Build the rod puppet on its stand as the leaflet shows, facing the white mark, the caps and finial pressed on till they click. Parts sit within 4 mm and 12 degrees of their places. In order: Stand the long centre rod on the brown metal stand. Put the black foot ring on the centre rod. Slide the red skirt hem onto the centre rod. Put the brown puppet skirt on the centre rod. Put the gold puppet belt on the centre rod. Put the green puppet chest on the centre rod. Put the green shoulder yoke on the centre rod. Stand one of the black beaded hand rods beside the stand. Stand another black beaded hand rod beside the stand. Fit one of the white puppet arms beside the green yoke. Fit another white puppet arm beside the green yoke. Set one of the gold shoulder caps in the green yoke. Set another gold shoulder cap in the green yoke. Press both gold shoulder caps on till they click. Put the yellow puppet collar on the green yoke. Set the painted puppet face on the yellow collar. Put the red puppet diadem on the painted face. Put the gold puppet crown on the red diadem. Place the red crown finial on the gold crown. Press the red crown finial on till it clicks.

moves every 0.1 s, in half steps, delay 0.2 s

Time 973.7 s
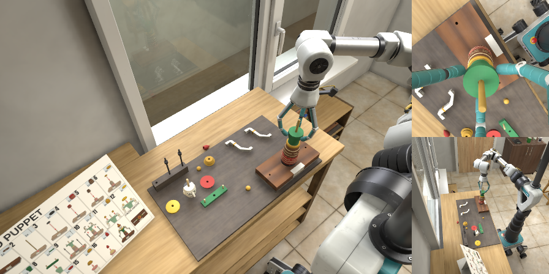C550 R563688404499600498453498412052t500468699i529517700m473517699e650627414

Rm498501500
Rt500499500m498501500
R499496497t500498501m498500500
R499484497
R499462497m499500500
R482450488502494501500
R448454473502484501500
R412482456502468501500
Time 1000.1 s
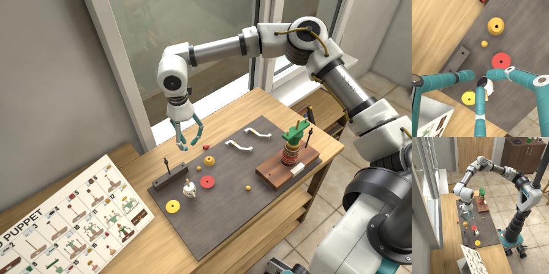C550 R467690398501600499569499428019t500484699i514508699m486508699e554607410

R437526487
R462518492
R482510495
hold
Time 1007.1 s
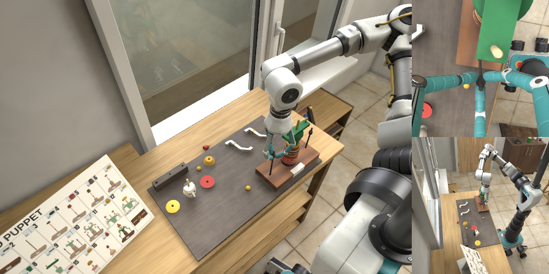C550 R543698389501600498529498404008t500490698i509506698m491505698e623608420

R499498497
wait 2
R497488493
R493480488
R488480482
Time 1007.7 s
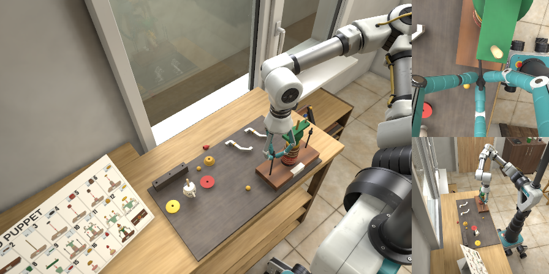C550 R543698389501600498529498404008t500490698i509506698m491505698e623607420

R484486480
R487494484
hold
hold
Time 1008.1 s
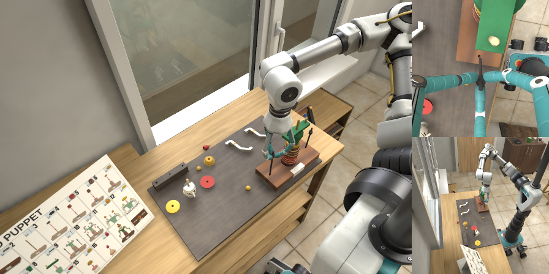C550 R541695387501600499529498404008t500490698i509506698m490505699e620605420

hold
hold
R501498498
R506500502
R508500505501500503500
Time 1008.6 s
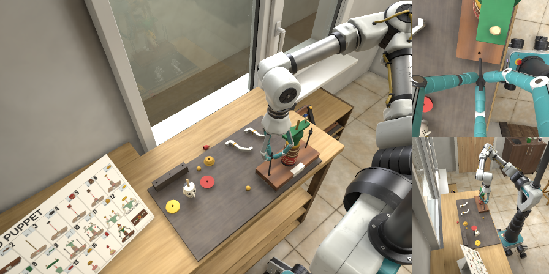C550 R541695386501600498529498404008t500490698i509506698m490505699e620605420

R512500508
R511500509499500504500
R512500508
R508502505i484490494m516492494
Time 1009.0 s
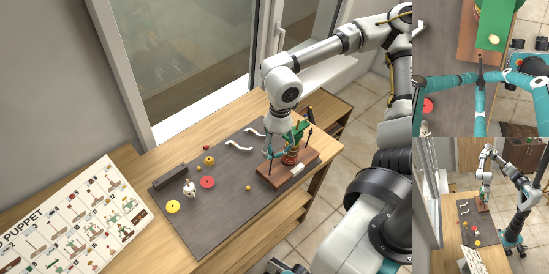C550 R542696388500600498529498404008t500490698i509506698m490505699e623607420

R505504503
R501508498
R499510497
R499512497
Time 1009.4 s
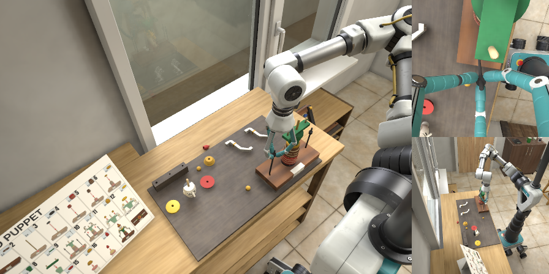C550 R543697389499600498529498404008t500490698i510506699m491506699e625609420

R499514497
R499514497
R499498497
hold
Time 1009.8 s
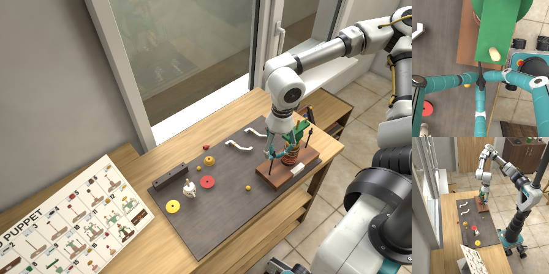C550 R543698389499600498529498404008t500490698i510506699m491506699e625609420

hold
Ri482490492
hold
hold
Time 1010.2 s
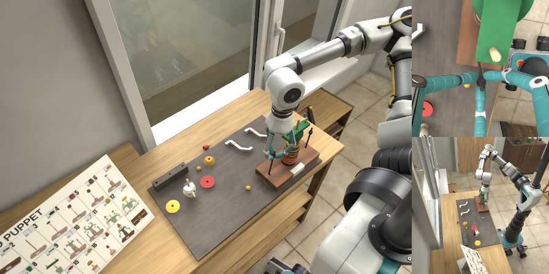C550 R543698389499600498529498404008t500490698i510506699m491506699e625609420

R497486493
R492478490
R488478485
R483486482
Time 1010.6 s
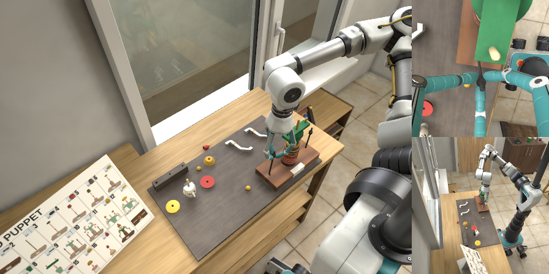C550 R543697388499600498529498404008t500490698i510506699m491506699e625609420

hold
R492498490
R497498493
hold
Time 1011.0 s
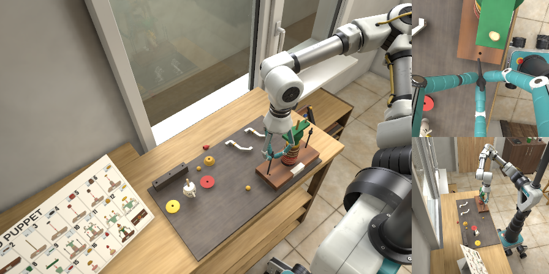C550 R541695387499600498529498404008t500490698i510506699m491506699e622607420

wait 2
R501498498
R505500503
R507502507498498499500
R508502510497500498500
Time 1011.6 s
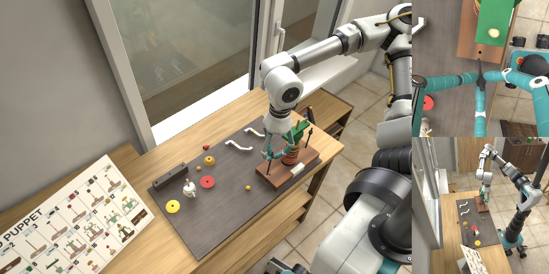C550 R541695386499600498529498404008t500490698i510506699m491506699e622607420

R508502510498500496500
R509502508498500496500
R507504504
R505506503
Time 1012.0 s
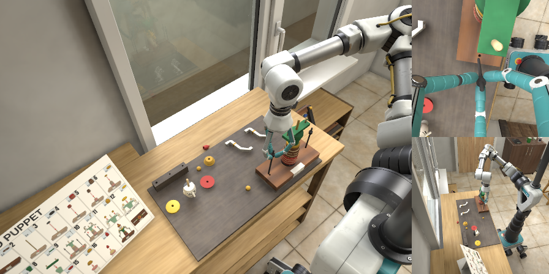C550 R542696388501600497529496404008t500490698i510506699m491506699e624609420

R503508499
R499512497
R499512497
R499514497
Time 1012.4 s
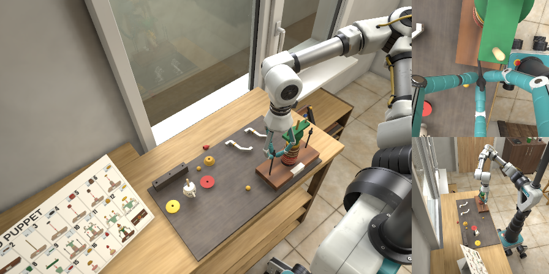C550 R543698389501600496529496404008t500490698i510506699m491506699e624610421

R499512497t500509497m517492493
R501514496
R501514496500500500500
R499514497
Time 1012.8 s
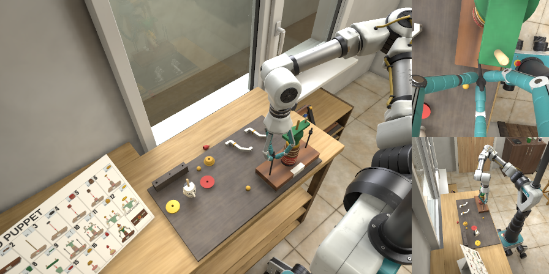C550 R543700389501600496529496404008t500490698i510506699m491506699e624610421

R499514497e504504501
R499512497
R499512497
R501514496
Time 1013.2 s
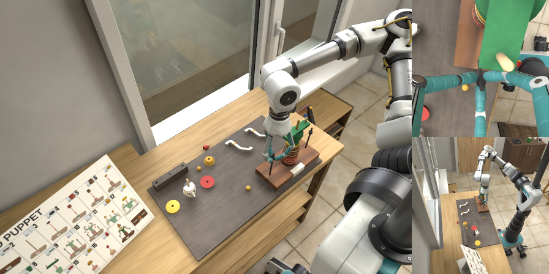C550 R543703389501600496529496404008t500490698i510506699m491506699e623611421

R499514497
hold
hold
hold
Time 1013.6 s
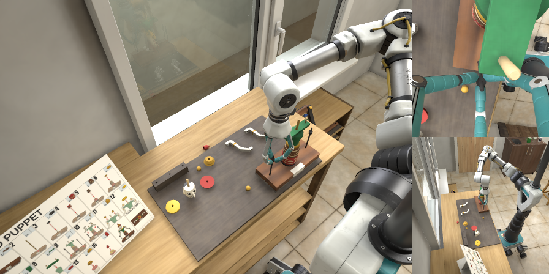C550 R543705389502600496529495404008t500490698i510506699m491506699e623611422

Ri482491492m516493493
Rt500504499i491496497m508496497
Rt500499500i500500501m500500501
Ri501500500m499501500
Rt500499500i501501500m499501500
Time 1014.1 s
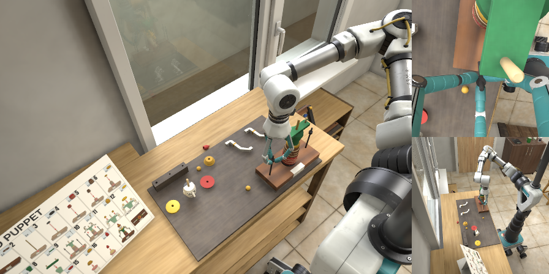C550 R543705389501600496529496404010t500489698i511506700m490506699e622612422

Rt500498500i501501499m499501499
Rt500498500i502501500m498501500
Ri502501500
Rt500498500i502501500m498501500
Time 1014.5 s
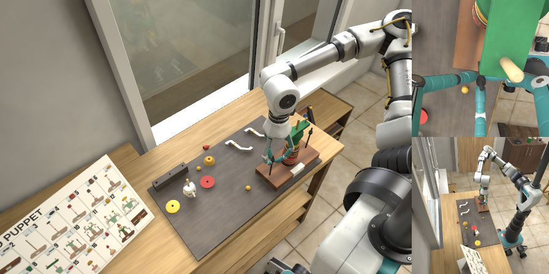C550 R543705389501600496529496404015t500487698i512508699m488507699e623612422

Rt500497501m498501500
R499496497
R499482497i501500500
R499460497t500499500
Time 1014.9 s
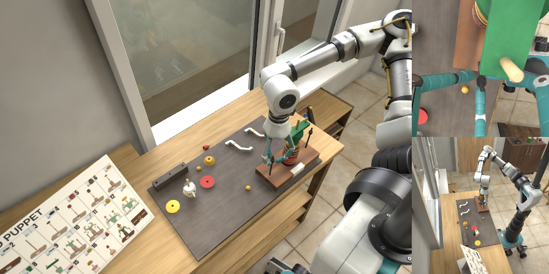C550 R543705389501600496529496404020t500484699i514508699m486508699e623612422

R499426497m499500500
R501394496e524472482
R498372506498496499500e526464479
R497364522498490499500
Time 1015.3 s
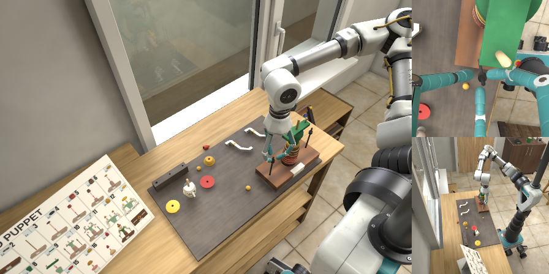C550 R543696389501600496529496404021t500483699i515508699m485508699e625609420

R493394543496472495500
R492444559491446492500
R490500570488424490500
R489540579483412489500e473536523
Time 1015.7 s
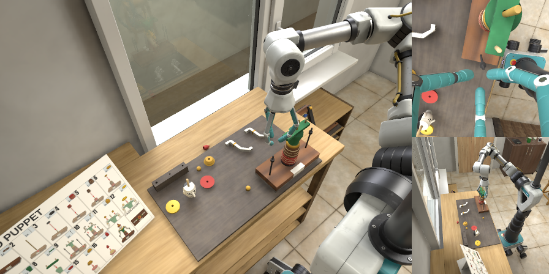C550 R543678395503600494541494409022t500483699i515508699m485508699e626605418

R489560582481408492500e466540523
R491566580480406494500e461540522
R490568577477406495500e459542523
R489568574475406498500e455540521
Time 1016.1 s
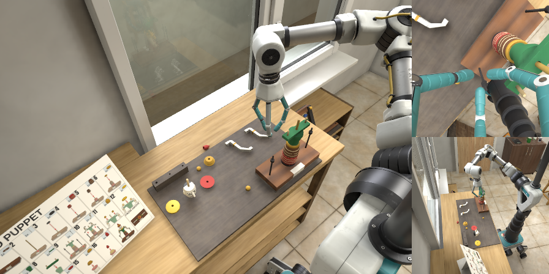C550 R541686407513598488578482440022t500483699i515508699m485508699e620610422

R489566574472408499500
R489566574471408500500
R489566574470408502500
R489568574467410502500
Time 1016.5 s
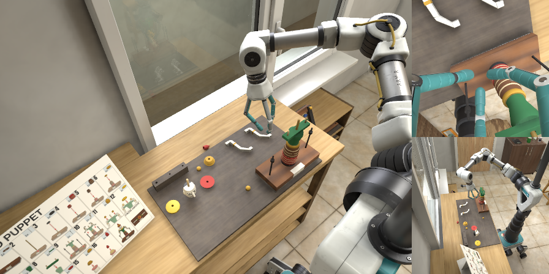C550 R541695418521596483595476482022t500483699i515508699m485508699e614615424

R491568575465410503500
R490570577462412504500
R489572579461414505500
R490572577460418507500e418554504
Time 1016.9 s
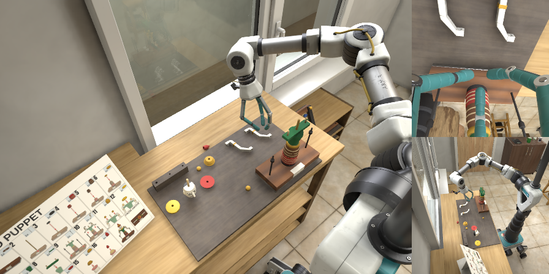C550 R539706430531593478591478534022t500483699i515508699m485508699e605622427

R492566571464426507500
R492560559468438508500
R494552546477454506500
R496548536
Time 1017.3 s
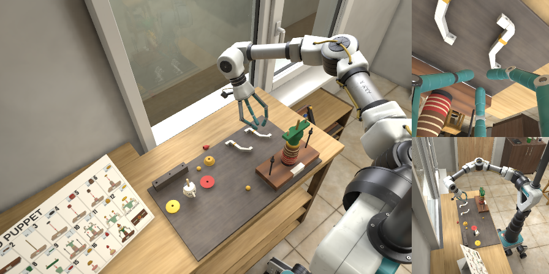C550 R538718444539588472565495576022t500483699i515508699m485508699e589632428

R499536523
R500520512
hold
hold
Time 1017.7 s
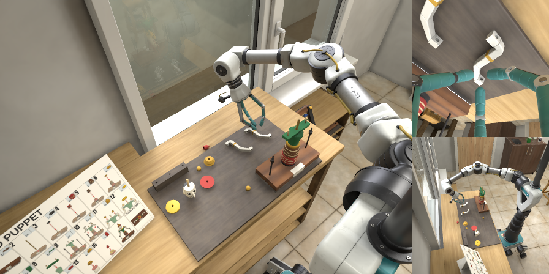C550 R538725449541586471556501583022t500483699i515508699m485508699e584638428

hold
Rt500494500i496498501m504498501
hold
Rt500494500i496498500
Rt500494500i494497499m505497500
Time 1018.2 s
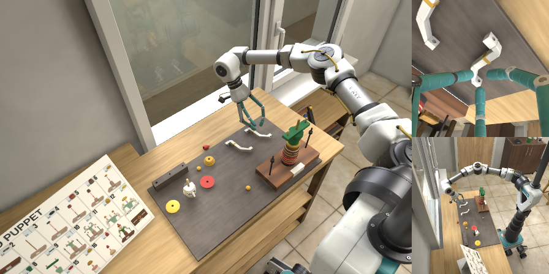C550 R538726449541587472556500583021t500479699i513507700m487507700e584638428

Rt500495500i494497499m505497499
Rm505497499
hold
hold
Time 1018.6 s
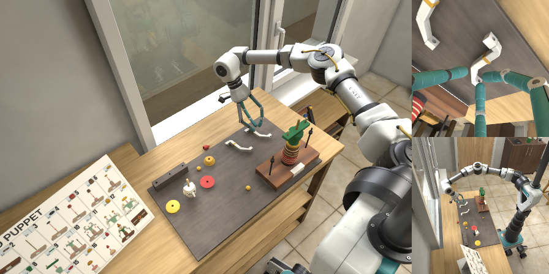C550 R538725449541587472556500583016t500472699i506504699m493504700e584638428

hold
R509510489
R520522484
R528536480
R527542482
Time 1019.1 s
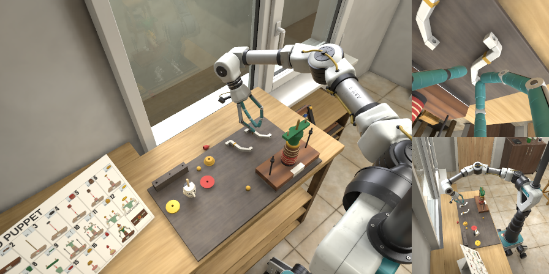C550 R539727448541587472556500583015t500471699i506504699m494503699e585638428

R517540485
R509532489
R504520493
hold
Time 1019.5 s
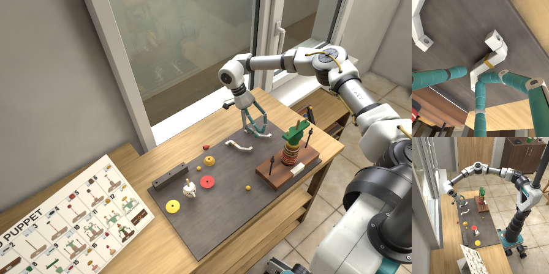C550 R542734446541587472556500583015t500471699i506504699m494503699e588641428

hold
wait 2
Rt500504500i496498500m504498500
hold
Rt500504500
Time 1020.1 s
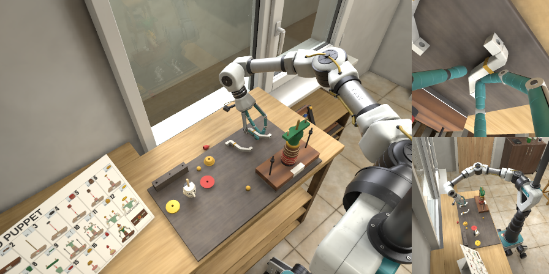C550 R542735446541587472556500583015t500471699i506503699m494503699e588641428

Rt500504500
Rt500504500
Rt500500501
Rt500506498i489494495m511495495
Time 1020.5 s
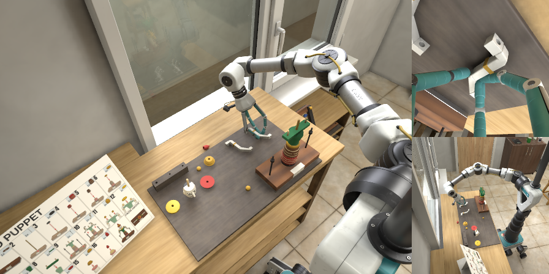C550 R542735446541587472556500583010t500477699i505502700m495502700e588641428

Rt500514495i481489490m519489490
Rt500519493i474486486m526486486
hold
hold
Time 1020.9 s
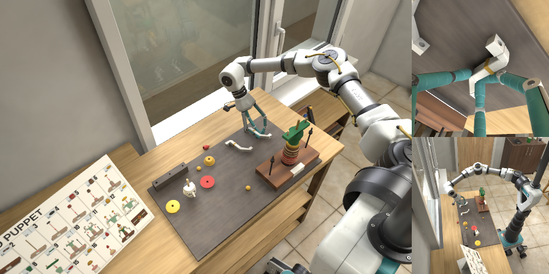C550 R542735446541587472556500583006t500480698i504501699m496501699e588641428

hold
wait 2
R499488497
R499474497
R499456497
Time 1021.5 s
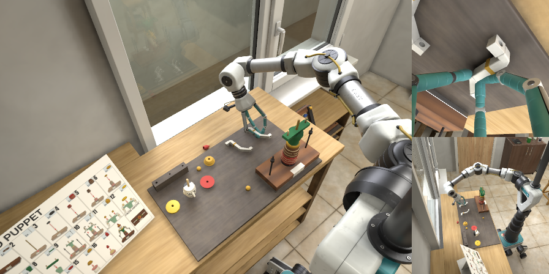C550 R542735446541587472556500583005t500481698i504501699m497502699e588641428

R499446497
R499444497
R499452497
R501464496
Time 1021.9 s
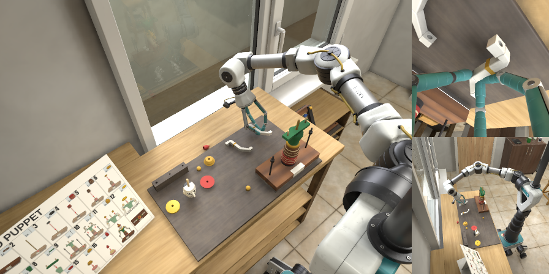C550 R542728446541587472556500583005t500481698i504501699m497502699e589638429

hold
hold
hold
hold
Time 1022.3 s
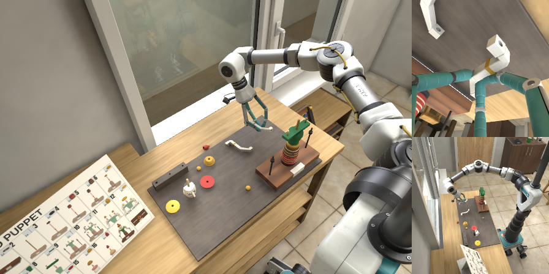C550 R542724446541587472556500583005t500481698i504501699m497502699e590636429

R499488487503512495500
R498480474507526490500e498492499
R496470459511544483500e501486498
R495462449514558478500
R494458443516570472500
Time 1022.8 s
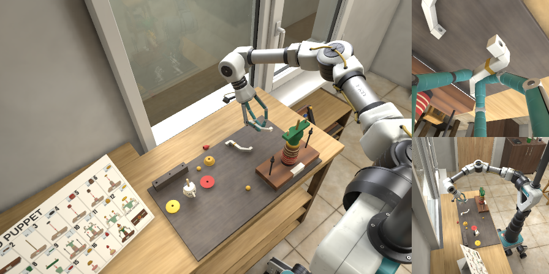C550 R542722444542586470562497578005t500481698i504501699m497502699e590635429

R496454440518578466500
R496456440518582462500
R495456442520584458500
R495458442521584454500e499486497
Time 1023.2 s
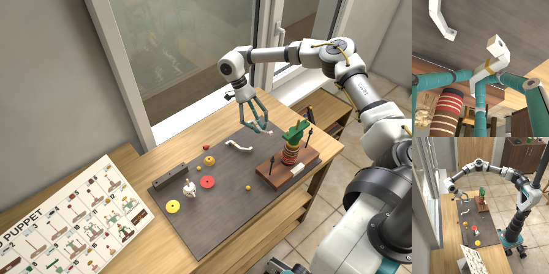C550 R541716435541583462585480549005t500481698i504501699m497502699e591632428

R496458445520584451500
R495460446520582448500
R495462446520580448500
R496462447519578446500
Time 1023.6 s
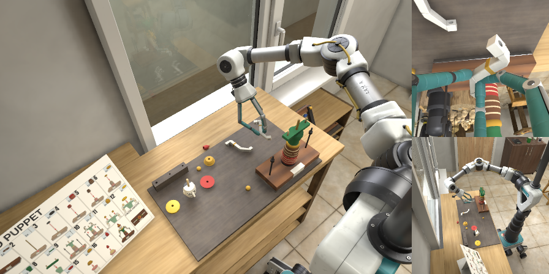C550 R541709425541577452589455504005t500481698i504501699m497502699e592630428

R496462447518576443500
R495462449518576440500e494486498
R495464449519574438500
R495462449518572436500
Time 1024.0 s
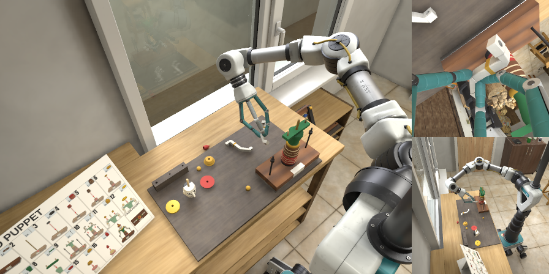C550 R540703417540571442565433464005t500481698i504501699m497502699e592628428

R496464447517570434500
R496462447518568433500
R496462445517566430500e507496500
R497460443516564429500e510494499
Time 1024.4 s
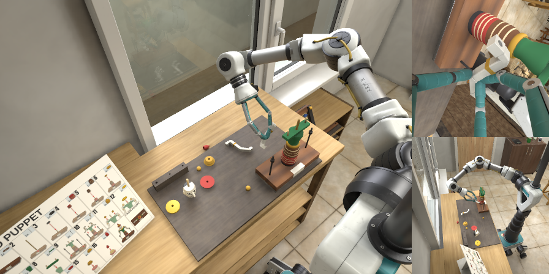C550 R539697408539563433520423439005t500481698i504501699m497502699e592625427

R497460443515562426500e513504499
R497460443515560426500e515504503
R495462442514558423500e517516504
R497466443513554425500e516514505
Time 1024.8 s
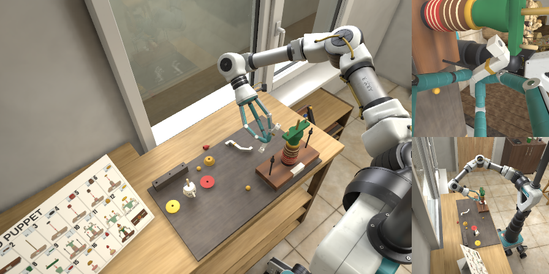C550 R538690399537555425468432434005t500481698i504501699m497502699e594624427

R498474448511548428500e515516503
R510492463507534449500e523526505
R525510480504520472500e534530506
R538516501
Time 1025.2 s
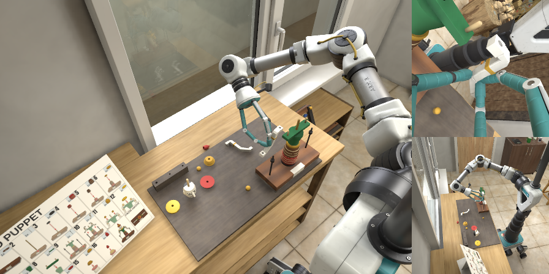C550 R538685391534546418427458446005t500481698i504501699m497502699e597625428

R541512515
R529504514
hold
hold
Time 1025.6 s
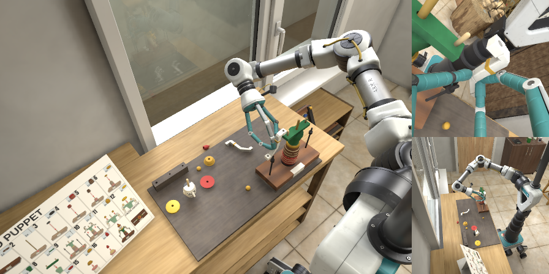C550 R543687391533545417421465450005t500481698i504501699m497502699e603628428

hold
hold
R503498499
R506498502500498500500
R509498504
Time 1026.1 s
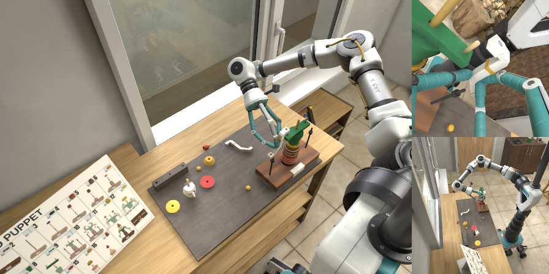C550 R544687392533545417421465450005t500481698i504501699m497502699e603628428

R511500505
R510500507501498503500
R510500507
R509498504
